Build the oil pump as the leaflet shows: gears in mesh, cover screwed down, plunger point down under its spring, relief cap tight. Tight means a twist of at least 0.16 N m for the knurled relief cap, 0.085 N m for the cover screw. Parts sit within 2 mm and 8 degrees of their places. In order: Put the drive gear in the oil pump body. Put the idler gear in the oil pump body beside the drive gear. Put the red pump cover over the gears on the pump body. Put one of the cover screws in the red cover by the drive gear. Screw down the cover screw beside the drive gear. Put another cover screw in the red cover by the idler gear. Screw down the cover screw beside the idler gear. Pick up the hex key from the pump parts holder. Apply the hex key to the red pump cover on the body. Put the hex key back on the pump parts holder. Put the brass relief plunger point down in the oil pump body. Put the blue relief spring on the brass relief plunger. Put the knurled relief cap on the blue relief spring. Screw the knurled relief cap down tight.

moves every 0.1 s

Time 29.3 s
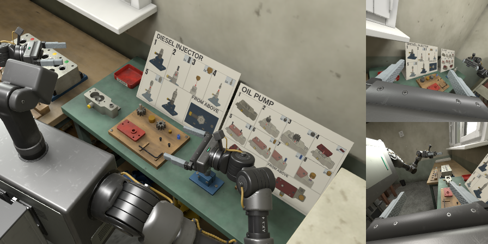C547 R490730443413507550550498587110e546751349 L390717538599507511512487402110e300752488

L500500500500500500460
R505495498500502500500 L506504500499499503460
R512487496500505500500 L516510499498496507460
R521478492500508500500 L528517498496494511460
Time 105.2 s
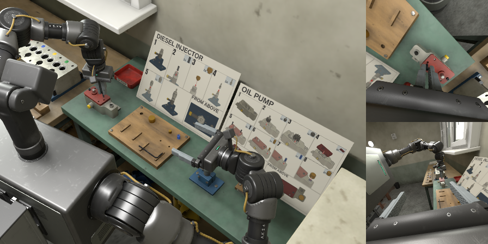C547 R498721440419507558558497581110e542757352 L415771541500600500402500522008e361679523

hold
hold
hold
hold
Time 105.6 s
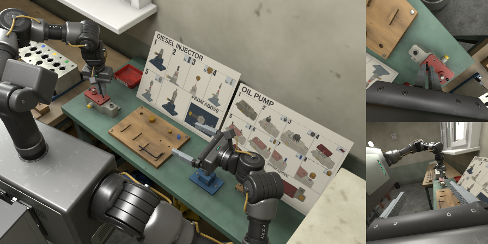C547 R498721440419507558558497581110e542757352 L415771541500600500402500522008e361680524

L500504500
L500508500
L500510500
L500509500
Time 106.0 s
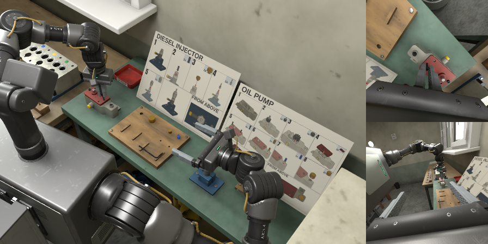C547 R498721440419507558558497581110e542757352 L415774541500600500402500522008e361682524

L500506500
hold
hold
hold
L500504500
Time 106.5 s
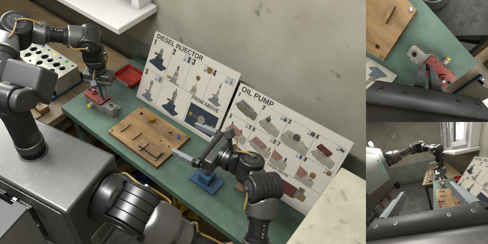C547 R498721440419507558558497581110e542757352 L415775541500600500403500522008e361683524

L500508500
L500508500
hold
hold
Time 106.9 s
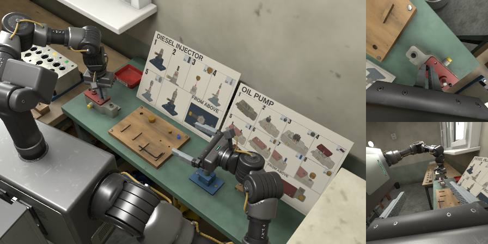C547 R498721440419507558558498581110e542757352 L415778541500600500403500522008e361685524

hold
L500503500
L500505500
L500505500
hold
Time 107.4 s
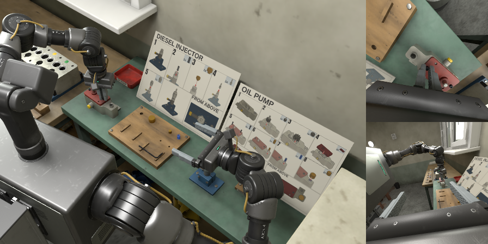C547 R498721440419507558558498581110e542757352 L415779542500600500403500522009e361686524

hold
L499501500500523500500
L499501500500546501500e504490498
L499501500500559501500
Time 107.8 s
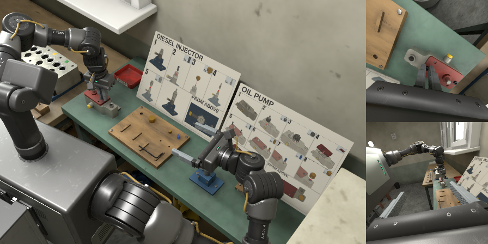C547 R498721440419507558558497581110e542757352 L415779542500600500413500549008e362684524

L499501500500561501500
L499501500500562500500
L499501500500561500500
L499501500500561500500e501499500
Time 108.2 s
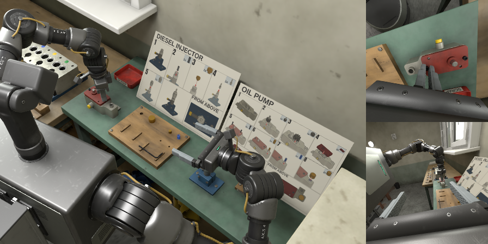C547 R498721440419507558558497581110e542757352 L415779541500600500476500597008e364680523

L499501500501561501500
L499500500501562500500e500500500
L499500501501562500500e500501500
L499500501500561500500
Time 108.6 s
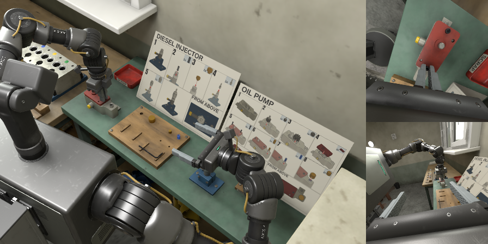C547 R498721440419507558558498581110e542757352 L415779541500600500556500583008e364680523

L499500501500561500500e501501500
L499500501500561500500e501500500
L499500501501561500500e499503501
L499500501501561500500
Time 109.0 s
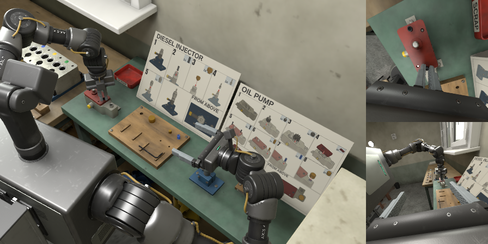C547 R498721440419507558558497581110e542757352 L415779541500600500599500515008e364680523

L499500501501561500500e501501500
L499500501500561500500
L500500501500561500500e501501500
L500500501500562500500
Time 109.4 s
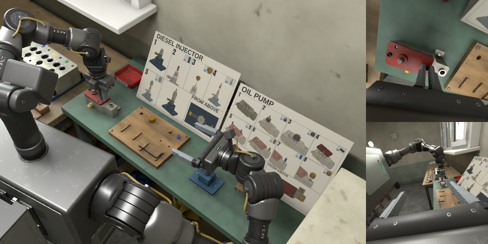C547 R498721440419507558558498581110e542757352 L415779541500600500578500438008e364680523

L500500501501562500500e499503501
L500500501501562500500
L500500501500560500500e498504501
L500500501500561500500
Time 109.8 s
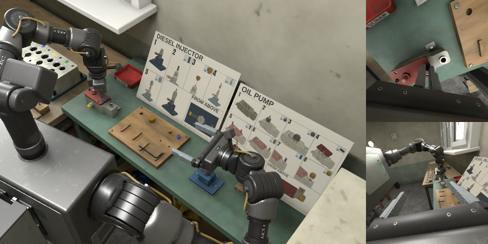C547 R498721440419507558558497581110e542757352 L415779541500600500507500400008e364680523

L500500500500561500500e500501500
L500500500500562500500
L500500500500561500500
L500500500500561500500
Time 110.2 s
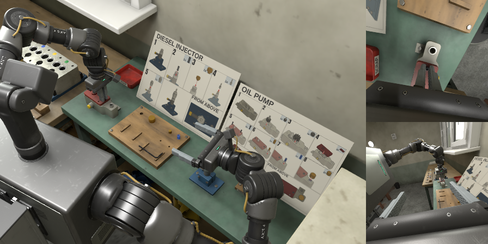C547 R498721440419507558558498581110e542757352 L415779542500600500431500427008e364679523

L500500500500557500500
L500500500500538500500
L500500500500517500500
hold
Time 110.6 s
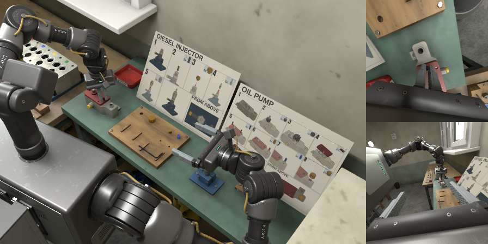C547 R498721440419507558558497581110e542757352 L415779542500600500404500473008e366676522

hold
L500500500500500500510
L500500500500500500505
hold
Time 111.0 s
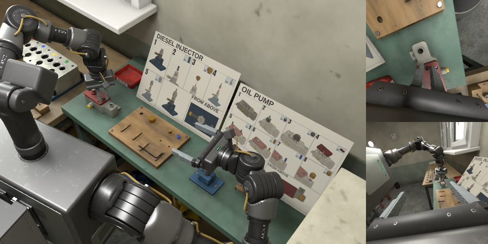C547 R498721440419507558558497581110e542757352 L415779542500600500404500474017e366676522

hold
L500500500500499500500
L500500499500493500500
L500500499500483500500
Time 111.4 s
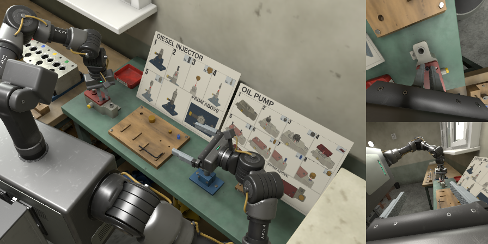C547 R498721440419507558558497581110e542757352 L415779541500600500405500468013e366676522

L499500499500465500500
L499500500500451500500
L500500500500442500500
L500500500500441500500
